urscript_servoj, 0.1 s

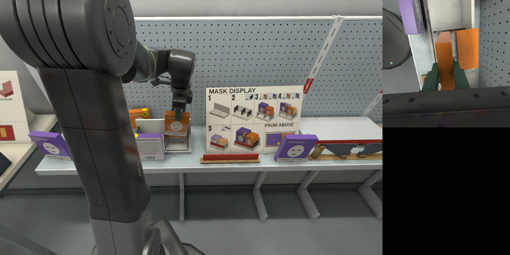R joints 42 22 87 9 64 -100, 385 -337 208, 19 2 -98, 80 -58 14, 24. Torso joints 385. Base. Head -36 42. Camera -102 -50 653, 60 -43 -67, -59 -81 0
servoj([0.7341, 0.3913, 1.5100, 0.1580, 1.1215, -1.7438])
rq_move(200)
set_torso([0.385])
set_base([0.000, 0.000, 0.0000])
set_head([-0.6289, 0.7391])

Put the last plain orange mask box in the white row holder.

servoj([0.7253, 0.3948, 1.5279, 0.1297, 1.0915, -1.7306])
rq_move(255)
set_base([0.000, 0.000, 0.0004])
